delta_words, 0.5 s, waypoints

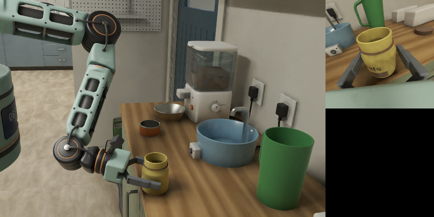R 5 434 686, 98 18 -11, -11 0 -99, 80. Camera 472, 1 35 94, 100 -4 0

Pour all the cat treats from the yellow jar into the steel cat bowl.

R right 4 near 1 tipaway 0 close 17
